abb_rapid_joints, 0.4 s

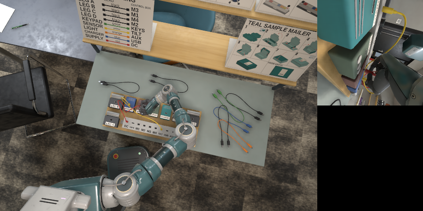R joints 55 55 -91 64 -29 86 -21, 445 -211 935, 27 86 -44, -95 31 0, 0, tips 18 36 106, 19 56 108, 7 45 62, -10 43 56, -22 42 51. Torso joints 849. Base. Camera 237 -317 2155, 16 -1 -99, -12 -99 -1
MoveAbsJ [54.8,54.6,-91.4,63.7,-28.9,86.3,-20.8], vmax, fine, tool0;
g_MoveTo 0.0;
Set_thumb [17.6,35.8,105.8];
Set_index [18.7,55.9,108.2];
Set_middle [6.8,45.0,62.2];
Set_ring [-10.2,42.9,55.8];
Set_little [-21.8,42.4,50.8];
Set_torso [848.7];
Set_base [0.0,0.0,0.0];

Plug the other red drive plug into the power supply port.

MoveAbsJ [55.4,55.5,-91.2,65.1,-29.1,86.1,-20.0], vmax, fine, tool0;
Set_thumb [20.7,59.7,89.8];
Set_index [23.7,32.9,90.1];
Set_middle [6.8,45.0,62.1];
Set_ring [-10.3,42.8,55.4];
Set_little [-21.3,42.4,51.0];
Set_base [0.0,-0.1,0.0];
